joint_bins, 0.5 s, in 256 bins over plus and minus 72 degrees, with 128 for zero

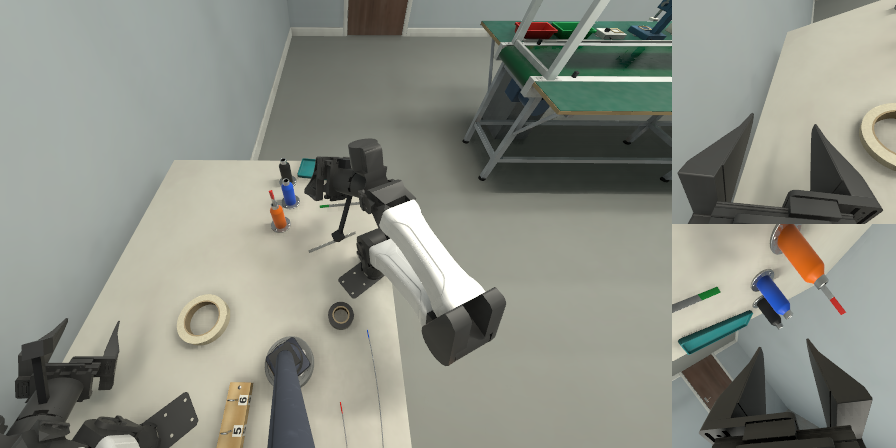R joints -13 -68 156 27 69 20, 278 -274 141, 91 16 -39, 4 89 45, 56. L joints -35 -78 170 35 43 117, 270 262 129, 86 -29 -42, -48 -71 -51, 75. Camera -104 -44 634, 45 -35 -83, -61 -79 0

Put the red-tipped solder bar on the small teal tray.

188 151 112 131 178 125 160 128 128 128 128 128 128 255
